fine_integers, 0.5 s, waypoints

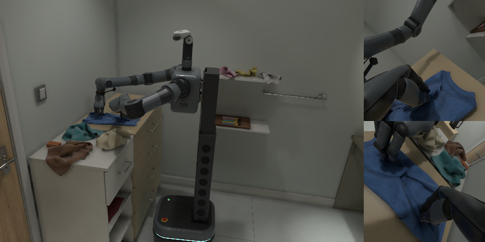R 640 -66 982, 10 -34 -94, -3 94 -34, 0, tips 16 41 125, 24 53 125, 6 52 126, -13 47 121. L 454 -13 988, 1 -34 -94, -3 94 -34, 0, tips 15 -38 124, 24 -51 125, 6 -52 125, -13 -47 121. Base. Camera -65 1776 1735, 7 -92 -38, -99 -9 5
63966,-6629,98246,-681,29998,-5244,0,1583,4106,12473,2403,5336,12528,560,5156,12610,-1259,4738,12100,45359,-1308,98840,-437,30888,-5410,0,1536,-3772,12439,2384,-5137,12521,560,-5207,12547,-1260,-4740,12098,0,0,0

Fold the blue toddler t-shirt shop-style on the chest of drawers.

63904,-5666,98188,-645,30145,-4474,0,1921,6567,11507,2313,4093,12030,560,4153,12106,-1311,4804,12099,45385,-1488,98868,-312,31067,-4658,0,1947,-6199,11466,2277,-3655,11891,560,-4455,12201,-1294,-4723,12095,10,0,0
